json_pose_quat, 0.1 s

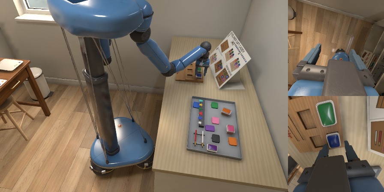R 579 -310 907, 0 0 -100, 63 -78 0, 54. L 245 498 962, 14 25 -96, 70 -71 -8, 94. Base. Camera -569 -1019 1840, 48 57 -67, 76 -65 -1
{"right": {"position": [0.579, -0.310, 0.907], "rotation": [0.001, 0.942, 0.334, 0.000], "gripper": 0.054}, "left": {"position": [0.245, 0.498, 0.962], "rotation": [0.089, -0.918, -0.370, -0.114], "gripper": 0.094}, "base": [0.000, 0.000, 0.000]}

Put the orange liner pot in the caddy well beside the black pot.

{"right": {"position": [0.559, -0.355, 0.914], "rotation": [0.001, 0.951, 0.309, -0.001], "gripper": 0.064}, "left": {"position": [0.245, 0.497, 0.962]}}
